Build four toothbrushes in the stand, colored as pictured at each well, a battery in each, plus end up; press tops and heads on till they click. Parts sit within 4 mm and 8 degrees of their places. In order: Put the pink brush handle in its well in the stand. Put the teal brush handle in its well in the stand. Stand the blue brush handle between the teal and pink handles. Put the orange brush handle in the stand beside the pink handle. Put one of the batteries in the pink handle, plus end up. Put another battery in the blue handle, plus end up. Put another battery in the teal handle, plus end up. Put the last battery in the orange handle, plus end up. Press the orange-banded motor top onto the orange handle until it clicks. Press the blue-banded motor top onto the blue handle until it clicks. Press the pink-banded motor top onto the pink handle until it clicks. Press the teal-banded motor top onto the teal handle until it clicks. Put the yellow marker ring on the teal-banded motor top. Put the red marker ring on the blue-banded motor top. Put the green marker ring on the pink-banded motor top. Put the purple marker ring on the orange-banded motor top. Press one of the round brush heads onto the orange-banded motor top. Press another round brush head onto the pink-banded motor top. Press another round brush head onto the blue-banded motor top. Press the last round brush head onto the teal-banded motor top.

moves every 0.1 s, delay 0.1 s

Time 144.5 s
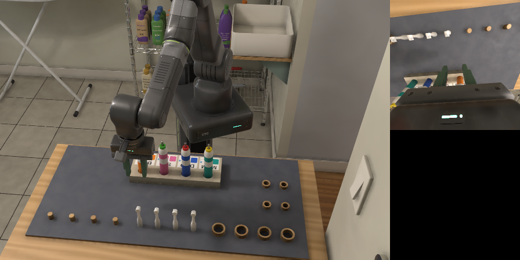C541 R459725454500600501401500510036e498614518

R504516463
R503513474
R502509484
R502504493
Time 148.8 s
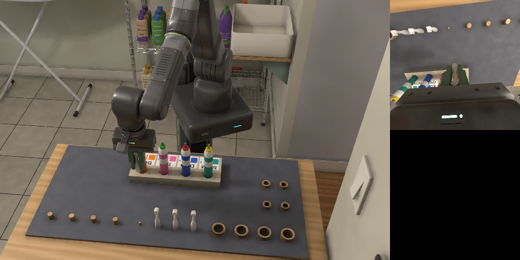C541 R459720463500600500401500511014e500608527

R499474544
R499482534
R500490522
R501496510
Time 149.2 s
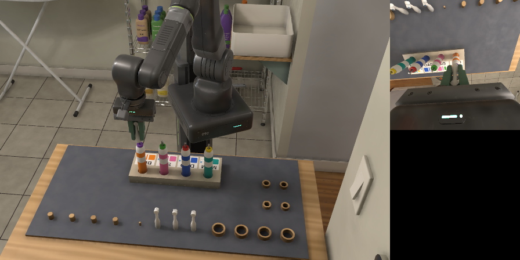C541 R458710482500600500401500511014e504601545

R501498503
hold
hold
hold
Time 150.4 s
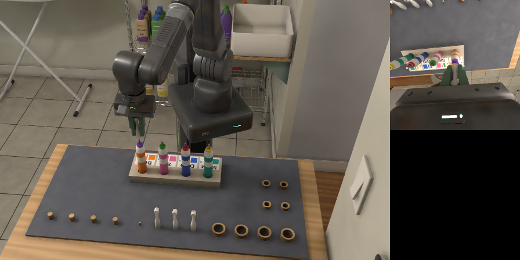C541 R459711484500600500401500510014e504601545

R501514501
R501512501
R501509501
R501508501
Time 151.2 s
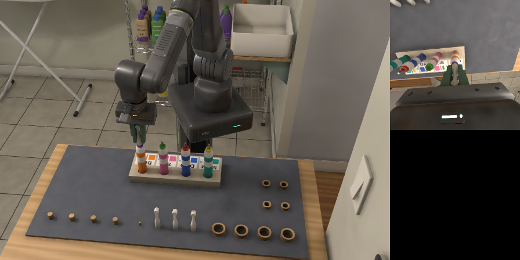C541 R458717484500600499401500510014e503602542

R501508501
R501499501
R501491501
R501490501
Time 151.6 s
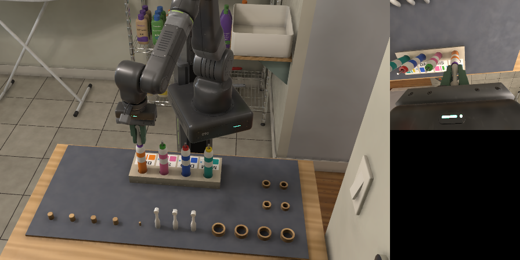C541 R458717484500600500401500510014e503602542

R501493501
hold
hold
hold
R502504501500500500522
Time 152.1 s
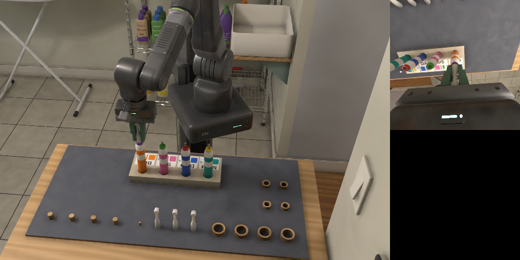C541 R458715484500600500401500510014e503601543

R502508501
R501506501
hold
hold
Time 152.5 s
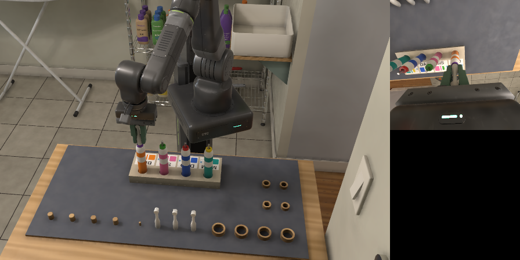C541 R459717484500600500401500510028e503602542

R501499499
R501499490
R501500478
R504503463
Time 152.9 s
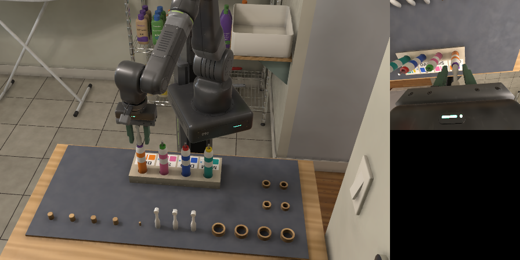C541 R459717482500600500401500510036e503602541

R508507452
R513512449
R516516450
R518519452
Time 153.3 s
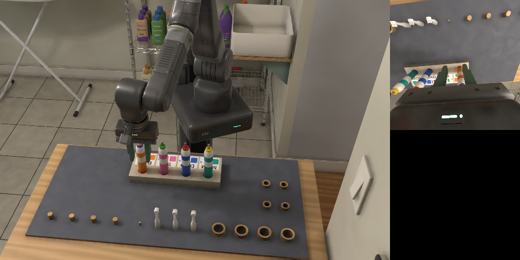C541 R461720464500600500401500510036e501608528

R520520453
R520520456
R518519461
R513515472
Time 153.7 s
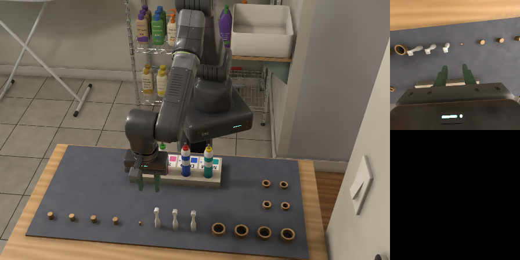C541 R470730441500600500401500510036e503620508

R508511484
R504505494
R502501499
hold
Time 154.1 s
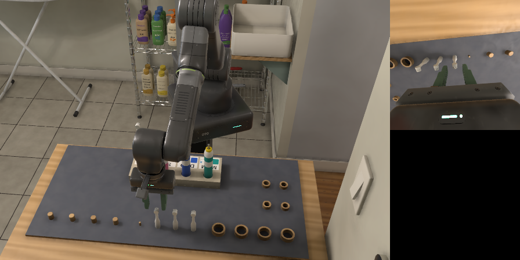C541 R473734434500600500401500510036e503623504

hold
hold
hold
R500499502
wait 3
R501512501
R501526502
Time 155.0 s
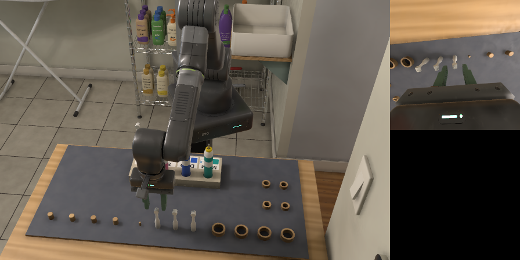C541 R473734434500600500401500510036e503623504

R500537501
R500539501
R500531501
R501518502
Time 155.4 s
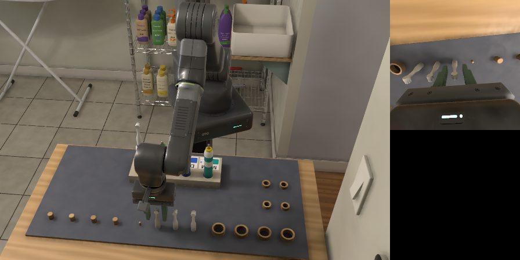C541 R473750434500600500401500510036e502630497

R501507502
hold
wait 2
R500499501500500500464
hold
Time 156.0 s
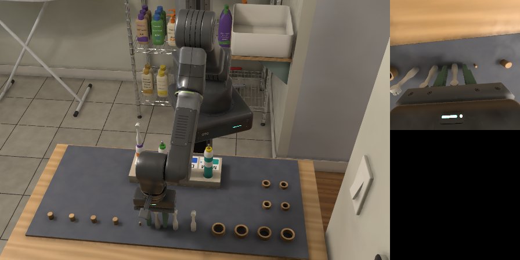C541 R473753435500600500401500510036e502631496

hold
hold
hold
hold
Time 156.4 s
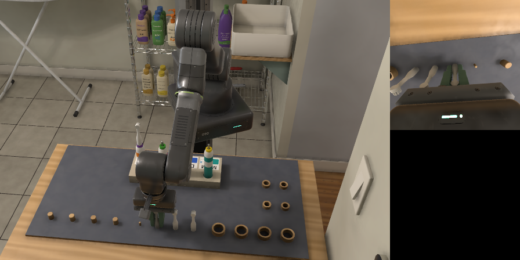C541 R473753435500600500401500510014e502631496

R501493501
R501482501
R501469506
R501458515
R502454527
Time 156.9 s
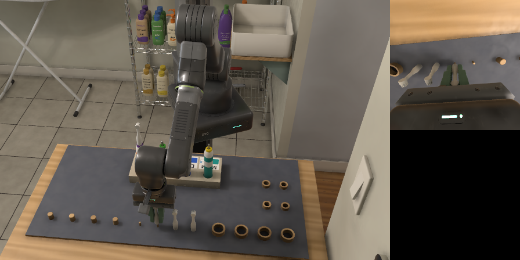C541 R473747435500600500401500510014e502627499

R503456536
R503461542
R503465546
R503467548
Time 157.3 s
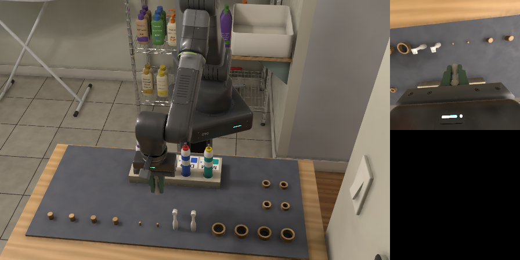C541 R474729449500600499401500510014e505614516

R504468549
R504470548
R503473546
R502479539
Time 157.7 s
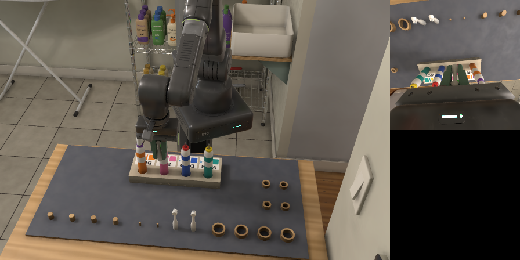C541 R475715469500600499401500510014e508603537

R502486528
R502493516
hold
hold
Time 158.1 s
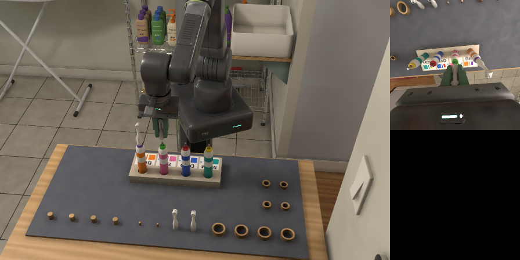C541 R476709482500600500401500510014e511599550

hold
hold
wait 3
R501504500
R501509501
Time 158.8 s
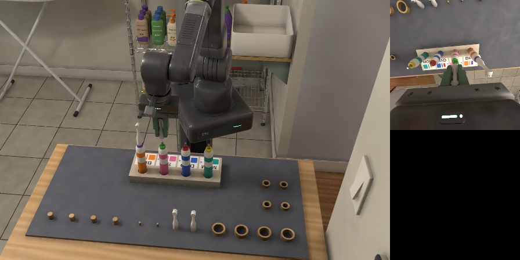C541 R476709481500600500401500510014e511599550

R501513501
R501514501
R500513501
R500509501
